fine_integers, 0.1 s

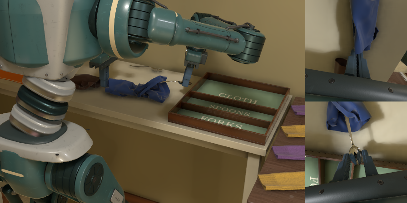R 463 -230 60, -6 19 -98, 96 28 -1, 28. L 400 45 28, -1 0 -100, -100 6 1, 2. Base. Camera -886 -650 719, 82 33 -46, 38 -93 1
46339,-23036,6009,-17779,-23784,-1739,2752,40020,4548,2823,21471,-22811,-175,225,0,0,0

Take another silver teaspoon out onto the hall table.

46798,-24641,6246,-17775,-23787,-1737,2173,40017,4545,2829,21452,-22832,-175,0,-4,12,3
